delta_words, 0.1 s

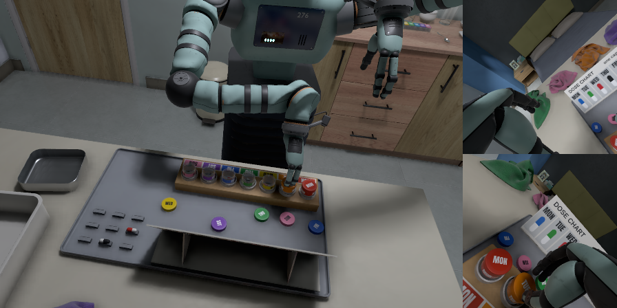R 200 629 565, 0 100 0, -14 0 -99, 24, tips 13 21 104, 17 58 105, 3 58 105. L 303 330 569, 0 100 0, 0 0 100, 81, tips 13 10 103, 18 -89 104, 3 -90 105. Base. Camera 721, 5 70 71, 100 -7 0

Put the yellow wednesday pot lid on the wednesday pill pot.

R left 29 up 9 near 5 open 12t500492500i500507500m500507500 L right 0 tipaway 0 B500500500
